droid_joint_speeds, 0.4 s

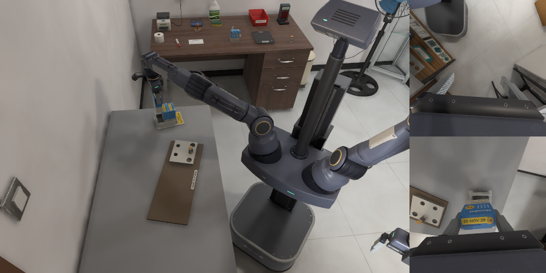R joints 43 40 -75 54 44 89 114, 176 -739 1017, 0 1 -100, -53 -85 0, 69. L joints 21 4 0 90 -19 79 -18, 376 421 1089, 0 0 -100, 0 100 0, 110. Torso joints 508. Base. Camera 936 131 1930, -55 -40 -73, -59 81 0

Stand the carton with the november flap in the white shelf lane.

[0.05, 0.01, 0.01, -0.03, 0.02, 0.02, 0.06, 0.40, 0.00, 0.00, 0.00, 0.00, 0.00, 0.00, 0.00, 0.00, 0.000, 0.000, 0.000, 0.000]
